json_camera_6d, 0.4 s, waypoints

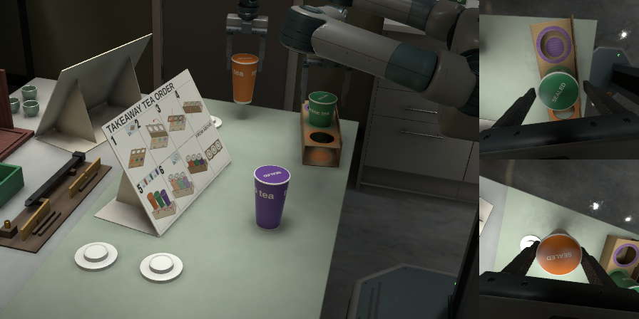R 16 -305 1993, -6 87 50, 100 8 -2, 90. L 258 -184 1890, -5 87 49, 100 8 -3, 112. Base. Camera 1712, 5 -87 -50
{"right": {"position": [0.016, -0.305, 1.993], "rotation": [0.059, -0.496, 0.866, 0.997, 0.077, -0.024], "gripper": 0.090}, "left": {"position": [0.258, -0.184, 1.890], "rotation": [0.064, -0.492, 0.869, 0.997, 0.075, -0.031], "gripper": 0.112}, "base": [0.000, 0.000, 0.000]}

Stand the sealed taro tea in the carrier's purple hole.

{"right": {"position": [0.088, -0.310, 1.906], "rotation": [0.059, -0.491, 0.869, 0.997, 0.070, -0.028], "gripper": 0.086}, "left": {"position": [0.235, -0.191, 1.809], "rotation": [0.063, -0.491, 0.869, 0.997, 0.074, -0.030], "gripper": 0.112}, "base": [0.000, 0.000, 0.000]}
